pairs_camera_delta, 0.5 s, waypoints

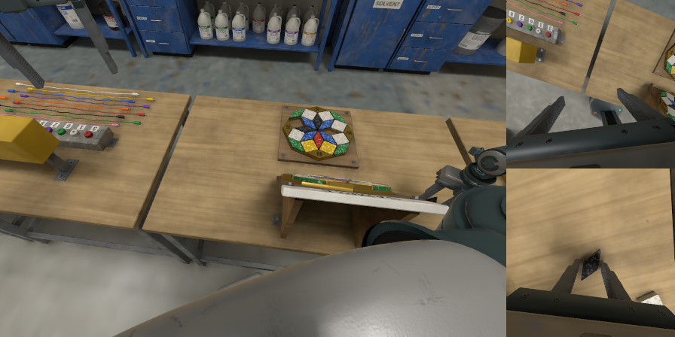R 626 120 766, 0 54 84, 85 44 -28, 53. L -359 -194 441, 0 55 84, 94 -29 19, 128. Base. Head -20 57. Camera 734, 0 -54 -84

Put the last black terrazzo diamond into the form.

R: position x=+0 y=+0 z=-1 grip=-53 | L: position x=+0 y=+0 z=+0 rotation rx=+0.1 ry=+0.0 rz=+0.0 | base forward=+0 left=+0 turn_left=+0.0 | head pan=+0.1 tilt=-0.1
